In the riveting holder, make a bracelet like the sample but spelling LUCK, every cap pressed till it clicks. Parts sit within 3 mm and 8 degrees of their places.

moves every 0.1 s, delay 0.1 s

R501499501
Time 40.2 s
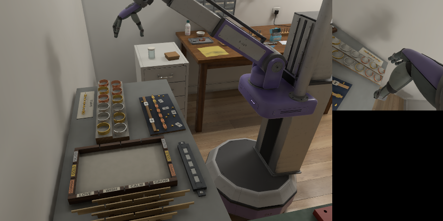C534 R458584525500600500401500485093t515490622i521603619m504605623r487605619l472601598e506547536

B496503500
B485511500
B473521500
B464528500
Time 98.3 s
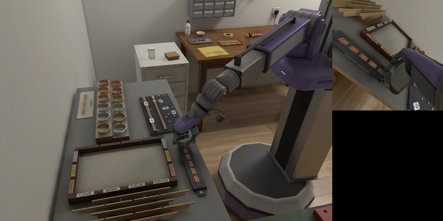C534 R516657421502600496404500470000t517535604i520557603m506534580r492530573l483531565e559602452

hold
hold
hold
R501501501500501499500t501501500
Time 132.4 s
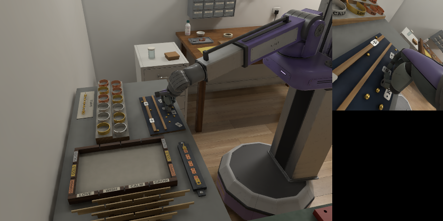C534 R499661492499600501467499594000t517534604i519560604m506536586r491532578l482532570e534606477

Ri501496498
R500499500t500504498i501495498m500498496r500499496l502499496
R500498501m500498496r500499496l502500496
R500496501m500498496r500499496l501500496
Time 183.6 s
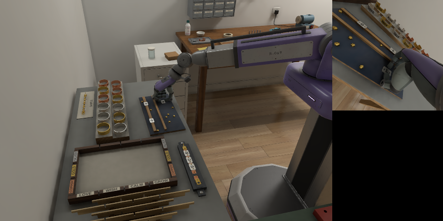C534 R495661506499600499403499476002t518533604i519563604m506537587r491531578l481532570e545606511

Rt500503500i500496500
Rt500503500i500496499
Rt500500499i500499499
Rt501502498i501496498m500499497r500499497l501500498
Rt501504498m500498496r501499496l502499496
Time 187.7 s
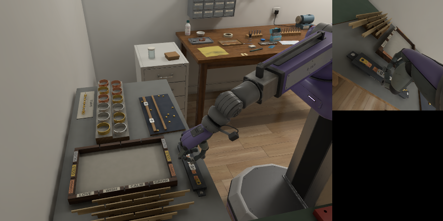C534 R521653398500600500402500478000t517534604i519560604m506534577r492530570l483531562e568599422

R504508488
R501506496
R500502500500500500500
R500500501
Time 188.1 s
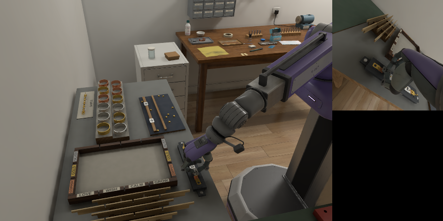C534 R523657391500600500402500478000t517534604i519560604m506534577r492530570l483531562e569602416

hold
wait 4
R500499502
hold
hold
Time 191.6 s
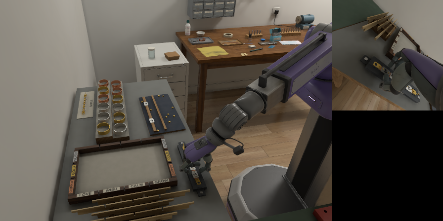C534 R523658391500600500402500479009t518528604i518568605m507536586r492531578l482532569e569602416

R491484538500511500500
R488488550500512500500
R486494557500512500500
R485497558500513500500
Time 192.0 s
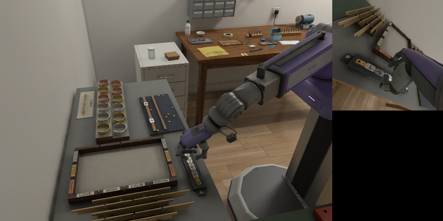C534 R520653404500600500400500492009t518528604i518568605m507536586r492531578l482532570e568598424

R485499559500513500500
R486499559501512500500
R486499558501512500500
R486499558501512501500
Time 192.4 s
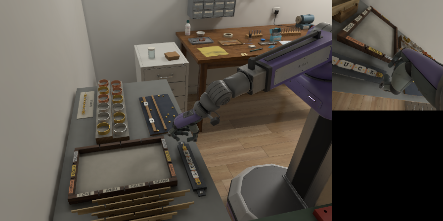C534 R514652426501600499400501509009t518528604i518568605m507536586r492531578l482532570e564597439

R486500558500512501500
R486501558500512500500
R486505556501513500500
R488509550501513500500
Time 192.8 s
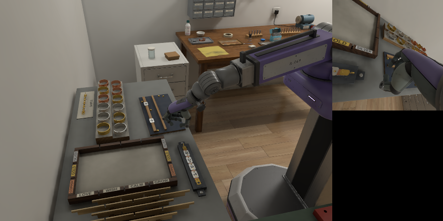C534 R509652449500600499403500525009t518528604i518568605m507536586r492531578l482532570e560597453

R491512537501512500500
R494512525501511500500
R497509513501508500500
R499506506
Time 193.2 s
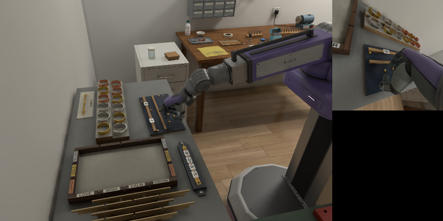C534 R505656464500600499409501540009t518528604i518568605m507536586r492531578l482532570e556601462

hold
hold
hold
R497501500t500502500i500498500
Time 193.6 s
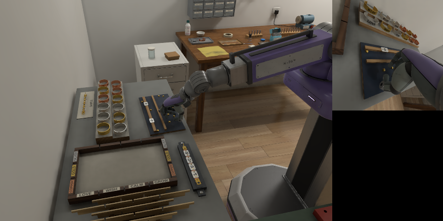C534 R504658466500600500410500544009t518528604i518568605m507536586r492531578l482532570e555602462

R494502499i500499500
R495504499t501505498i501496498m500500499r500499499l501500500
R498505499t500501500i500499500m500500501r499500500l500500501
R500505500i500499500
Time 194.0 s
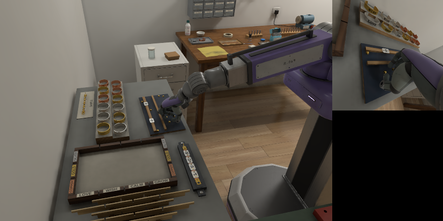C534 R503659465501600500410500544005t518531603i518565604m507536586r492531578l482532570e553603461

R501504501t500505499i501494498m500499498r500499498l501500499
R501502501t500499500i500499500m499500500r501500500l501501501
Rt500501500i500498500
Rt500499501i500502501
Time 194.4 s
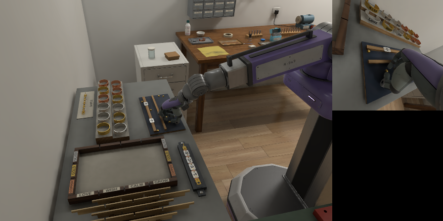C534 R503661465500600500410500544001t518533603i518562604m506536586r492531578l482532570e553605461

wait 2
Rt500503500i500497500r499500499
Rt500505500i500496500
Ri500496500
Ri501495499
Ri501495499
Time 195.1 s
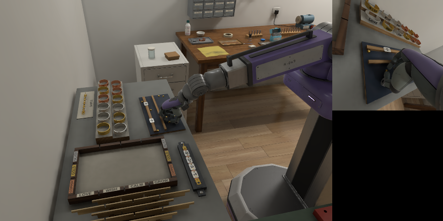C534 R503661465500600500410500543000t518536604i519560604m506536587r491532578l482533571e553605461

Rt500501500i501495499
Rt500502500i501496499
Rt500500499i500499499
Rt500501498i500499498m501499498r500499497l501499498
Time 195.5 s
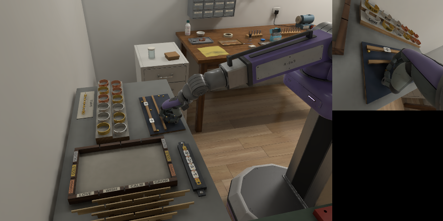C534 R503661465500600500410500543000t518538604i520555603m506536587r491532578l482533571e553605461

Rm501498496r500499496l501499496
Rt500502499i500498499m501498496
R500498501m500498496r500499496l501499497
R500496501m500499496r500499496l501500497
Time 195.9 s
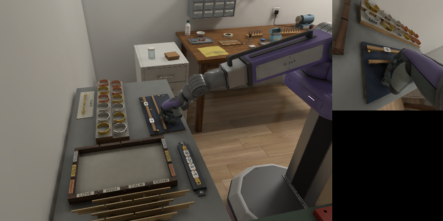C534 R503661465500600500410500543000t518538603i520555602m507535583r491531575l482531567e553605461

R501495501r500499496
R501492500m500500497r500500496
R501489500
R500489501
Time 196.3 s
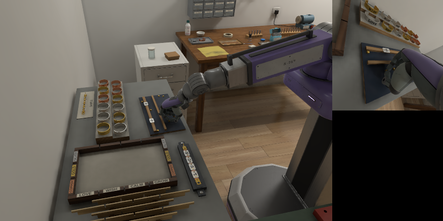C534 R503659465500600500410500543000t518538604i519555603m507534579r491530572l482531564e553603461

hold
hold
hold
R502494496500496501500
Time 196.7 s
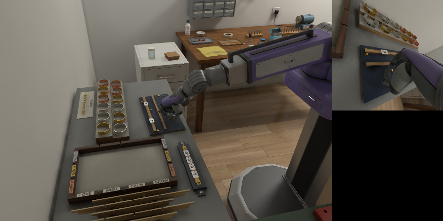C534 R503657465501600500410500544000t518538604i519555603m507534578r491530571l482531564e553601461

R504490490500492501500
R507488477500489500500
R510489465500489500500
R513493453500489500500
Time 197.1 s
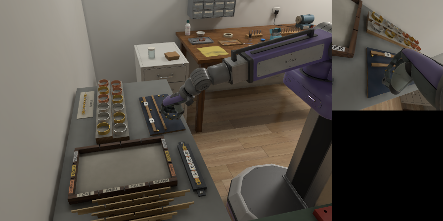C534 R504653459500600501406500534000t518538604i519555603m507534578r491530571l482531564e555599460

R515496447499489500500
R516498445499489500500
R516499445499490500500
R516499444499490500500
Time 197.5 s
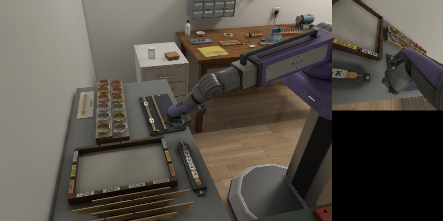C534 R510652438499600501402499520000t518538604i519555603m507534578r491530571l482531564e560597447

R516499444499489499500
R516499444499489499500
R515500444499489500500
R515500444499489500500
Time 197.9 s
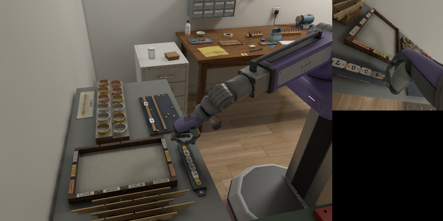C534 R516652416500600501400500506000t518538604i519555603m507534578r491530571l482531564e565597432

R515500445499489500500
R515501447499489500500
R514504453499489500500
R511507463499489500500
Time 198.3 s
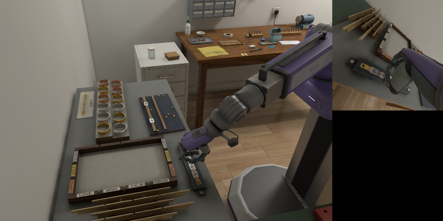C534 R521653395500600501400500491000t518538604i519555603m507534578r491530571l482531564e568598417

R507508475499490500500
R503507487499493500500
R502505495
hold
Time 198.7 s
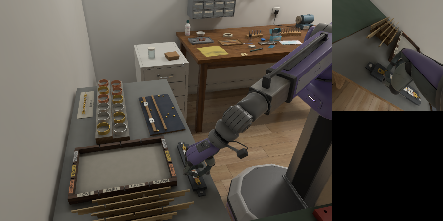C534 R524656385500600500402500480000t518538604i519555603m507534578r491530571l482531564e570600410

hold
hold
R500502501
R500505501
R500506501t500503498i500498500l501500500
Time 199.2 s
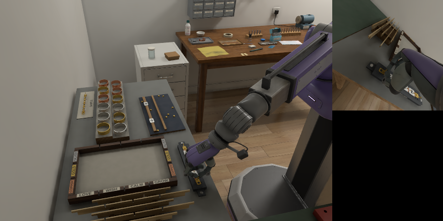C534 R524657385500600500402500479000t518538604i519555603m507534578r491530571l482531564e570601410

R500505502
hold
hold
hold
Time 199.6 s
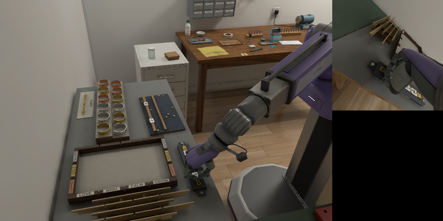C534 R524659385500600500402499479000t517538604i519555604m507534578r492530571l482531563e570603411

R501502501t501507496i501494496l501500501
R501505501t502513491i503488491m500500499r500500498l501500500
R501508501t503519486i504483486m500499497r500499496l501500498
R500510501i504483487m500499496l501500496
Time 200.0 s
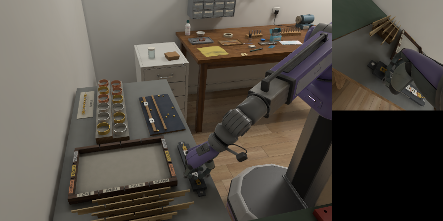C534 R524659385499600500402499479000t517538603i519555603m507534578r492530571l483531563e570603411

R500511501m500499496r500499496
R500512501t503519487i504483486m500499496r500500496l501500497
R500512501501500499500m500499496r500500496
hold
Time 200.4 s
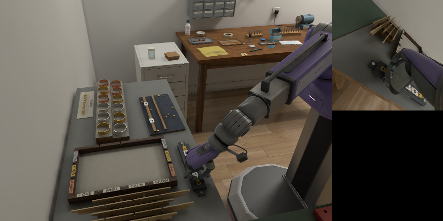C534 R524659385499600499402499479000t517539603i520555602m507532573r492529566l483531558e569604410

R500508501
R500505501
R500502501
R500500501
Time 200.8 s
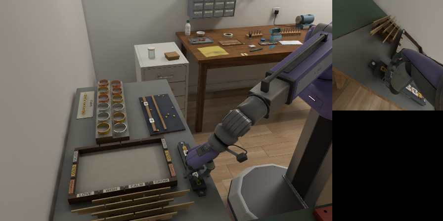C534 R524659385500600500402500479000t517539603i520555602m507532571r492529565l483531557e569604410

R500500501
R500500501
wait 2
Rt501510494i502490494
Rt500500499i500500499r500500501l500500501
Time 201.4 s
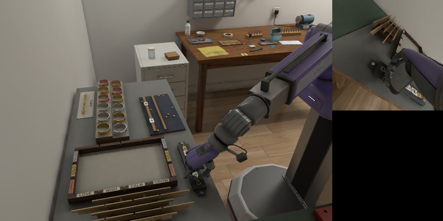C534 R524659385500600500402500479000t517539603i520555603m507532571r492529565l483531557e569603410

Rt500499500i500501500r500500501l500500501
Rr500500499l501500500
Rt500498501i500502501r500500499l500500499
hold
Rt500495500i499506502m500500501r500500501l500500501
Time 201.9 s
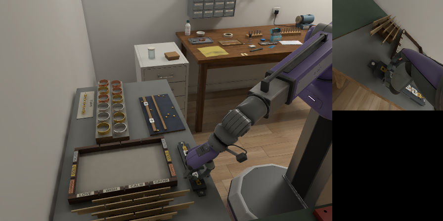C534 R524659385500600500402500479000t517537604i520556602m507532571r492529565l482531557e569604410

Rt500495501i498509502m500501508r500500503l500501504
Rt500496500i498508502m500502510r500499506l500501506
Ri499503501m500502507r499502509l500501509
R500498501r499502507l500500506
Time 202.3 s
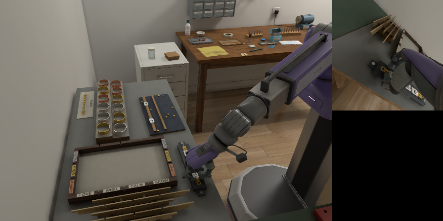C534 R524659385500600500402500479002t517532604i518565605m507533579r492528569l482532562e569604410

R500496501m500501503r499502505l500500503
R500494501r500501503l500501502
R501493501m499501503r500501503l500501502
R500490506m499501503l500501504
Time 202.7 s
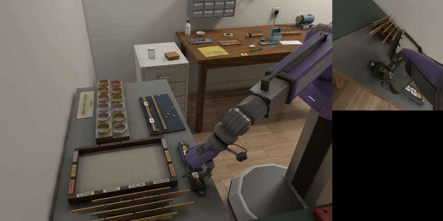C534 R524658385500600500402500479002t517532604i518564605m507534582r491531576l482532567e569603410

R498485516m500501503
R495484530m500501503
R493487544m500501503
R492493551500499500500m500501502
